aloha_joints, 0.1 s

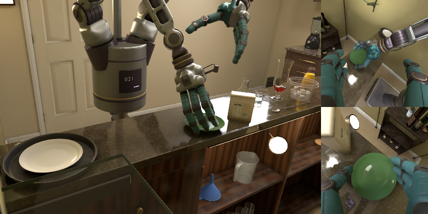R joints -16 50 -7 102 124 -3 -69, 822 36 41, 45 26 -85, 64 -76 11, 143, tips 0 -92 232, 37 67 234, 0 79 235, -37 94 234. L joints 8 20 -9 107 48 56 -4, 688 148 324, 27 -77 -58, -77 -53 35, 202, tips 0 120 232, 37 -117 234, 0 -117 234, -37 -117 234. Torso joints 247. Camera 1565 -679 525, -77 50 -40, 52 85 5
[0.136, 0.343, -0.163, 1.876, 0.842, 0.983, -0.075, 1.00, 0.000, 0.120, 0.232, 0.037, -0.117, 0.234, 0.000, -0.117, 0.234, -0.037, -0.117, 0.234, -0.278, 0.875, -0.127, 1.782, 2.168, -0.058, -1.204, 0.71, 0.000, -0.092, 0.232, 0.037, 0.067, 0.234, 0.000, 0.079, 0.235, -0.037, 0.094, 0.234, 0.247]

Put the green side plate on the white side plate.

[0.136, 0.342, -0.163, 1.877, 0.842, 0.982, -0.076, 1.00, 0.000, 0.120, 0.232, 0.037, -0.117, 0.234, 0.000, -0.117, 0.234, -0.037, -0.117, 0.234, -0.240, 0.834, -0.062, 1.787, 2.159, -0.115, -1.219, 0.63, 0.000, -0.076, 0.233, 0.037, 0.067, 0.234, 0.000, 0.068, 0.235, -0.037, 0.080, 0.235, 0.247]
